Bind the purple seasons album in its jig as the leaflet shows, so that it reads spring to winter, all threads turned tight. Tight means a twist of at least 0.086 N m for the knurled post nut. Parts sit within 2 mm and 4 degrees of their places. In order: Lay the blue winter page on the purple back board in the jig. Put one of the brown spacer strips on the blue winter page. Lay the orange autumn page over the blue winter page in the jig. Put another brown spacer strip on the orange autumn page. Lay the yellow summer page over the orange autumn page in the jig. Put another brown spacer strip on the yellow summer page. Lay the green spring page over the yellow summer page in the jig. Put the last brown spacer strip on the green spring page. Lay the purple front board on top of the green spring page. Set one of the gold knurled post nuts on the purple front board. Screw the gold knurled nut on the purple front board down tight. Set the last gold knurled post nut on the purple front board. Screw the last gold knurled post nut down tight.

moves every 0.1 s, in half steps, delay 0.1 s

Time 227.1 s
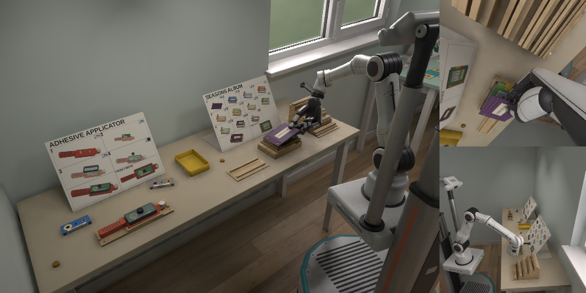C533 R583709608420531448537593497000t521556676i537571678m513576677r486561579l469559572e649611548

hold
R502496500
R502498499498500501500
R502498499
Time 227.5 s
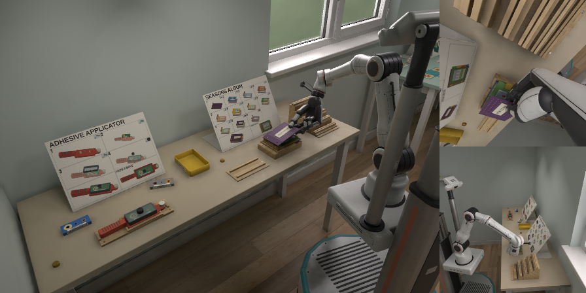C533 R583708608420530448537593497000t521556676i537571678m513576677r486561579l469559572e649611549

Rt506539482i491480490
hold
hold
R507498504502500500500
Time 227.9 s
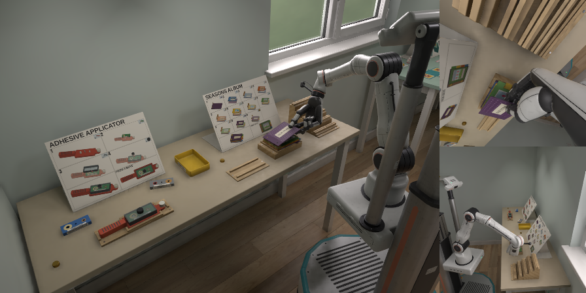C533 R583708608420530448537593496000t522556676i539570677m513576677r486561579l469559572e649611549

R516498510501500502500
R523500516501500502500t507539482
R528500519503500503500
R530500520503500505500i489480490
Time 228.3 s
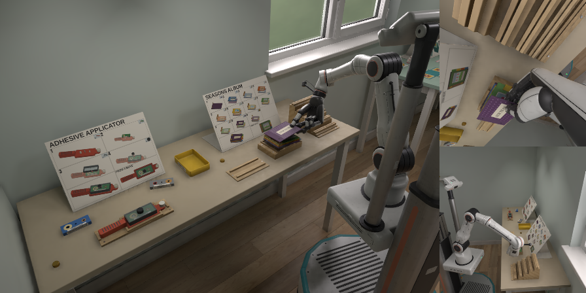C533 R586708611420529447535594498000t522556676i539571678m513576678r486561579l469559572e650612550

R532500520
R532502520503502503500
R530504520t510540482i500480491
R527508515502500499500
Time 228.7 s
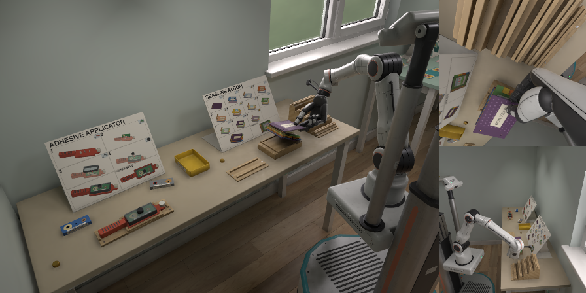C533 R590708614418526448531595498000t520555676i529574678m512576678r486561579l469559572e652613553

R524510512
R517506506503500497500t509541481i494478490
R514506503
Ri490477489
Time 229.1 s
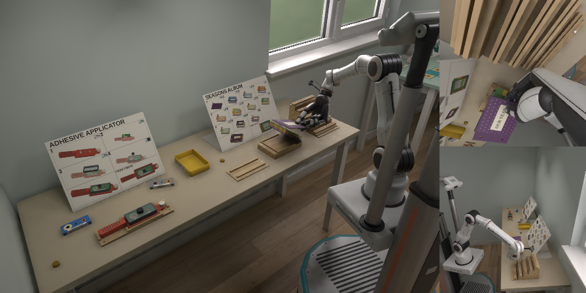C533 R593709616419525448531595498000t521556676i539570677m513576678r486561579l469559572e653614554

Rt510540481m494480488
Rt511541480i491482491
R499496498502500499500t510540481i499482492m495483490
hold
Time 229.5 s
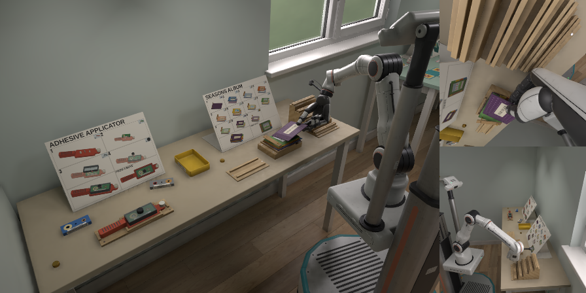C533 R594709616419527448532595499000t520556676i525573678m509573676r486561579l469559572e653613554

R500498498
Rt507540481i499478491m502487493
hold
Rt504540481i499477490
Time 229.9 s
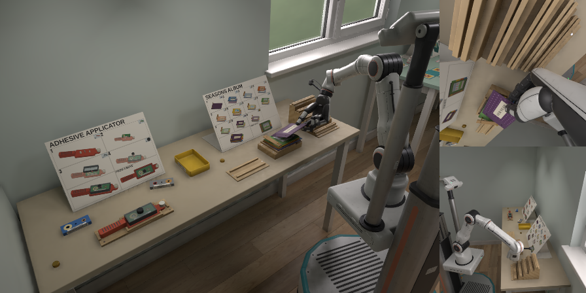C533 R594709616419527448532595499000t525557676i528576679m508572675r486561579l469559572e653613554

hold
Rt500538482i496475489
hold
Rt498538483i488480491
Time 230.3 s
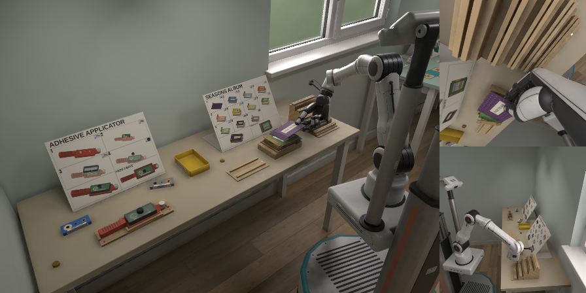C533 R594709616419527448532595500000t527556676i538574679m509574677r486561579l469559572e653613554

R501498496501500502500t498530487i491482492m499489494
R499498494503500505500t497523491i494485494m499492497
R498500491504500507500t497519493i498487495m499495498
R498500489504500509500t497517494i499488495m499496498
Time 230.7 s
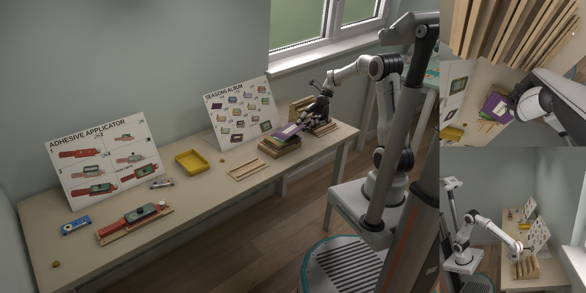C533 R593709615418526449529596501000t524556676i533575679m509575677r486561579l469559572e653613553

R500502492504500509500t497515495i498489496
R500504492504500507500t497514495i497491496m500496498
R499504494503502505500t497513495i497492497
R499506494503502505500i498492497m500496498
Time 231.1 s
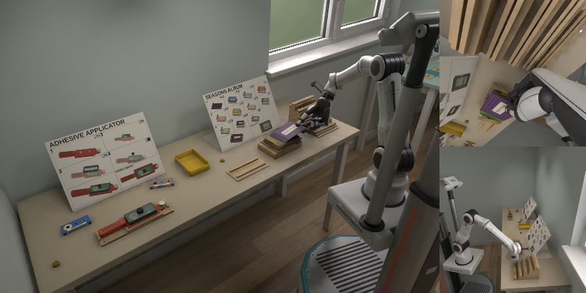C533 R593710614417522450524597504000t523556676i533574678m509576677r486561579l469559572e654612551

R499508494t498512496
R499508494503500505500
R499506496t498511496i498493497m500497498
R501506496501500502500i498493498m500497499
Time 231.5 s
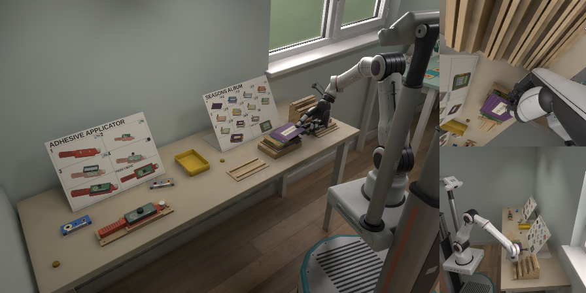C533 R592712613416521450521598505000t522555676i534574678m509576677r486561579l469559572e654612551

hold
Rt498511497
hold
hold
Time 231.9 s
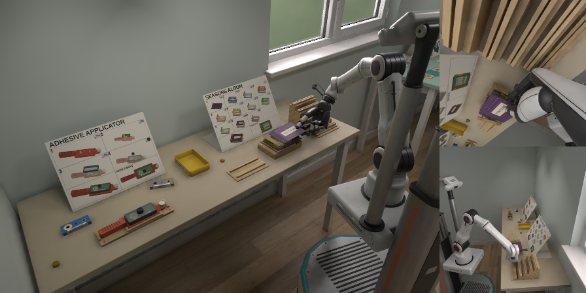C533 R592713613416520450520598506000t521555677i533574679m509577678r486561579l469559572e654612552

hold
Rt498510497i499494498
Rt499504498i500497499m500498499
Rt500499500i499500500m500501500
Rt500499500i499501500
Rt500499500i499502500m500502500
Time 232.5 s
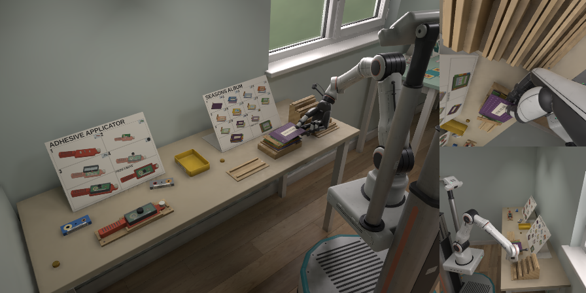C533 R592713613416520450520598506002t521554677i533575679m510578678r486561579l469559572e654612552

Rt500498500i500502500m500503500
Rt500496500i500504500m500504500
Rt500493500i500512499m500507500r500498506l501498505
Rt500495500i500509499m500505500r500498505
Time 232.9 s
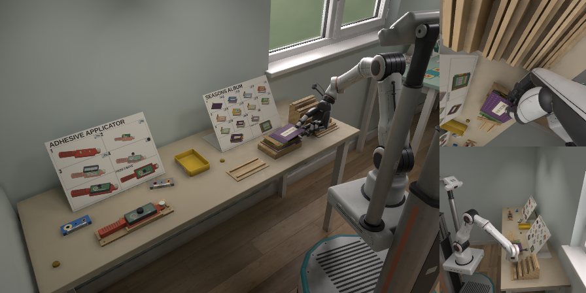C533 R592713613416520450520598506011t521550677i533580679m510582678r486560580l469559573e654612552

Rt500498500i501505499r500497510l501497508
Rl500499505
R504500501503500497500m499500500r500500505l500500504
R509502504506500493500r500500503l501500502
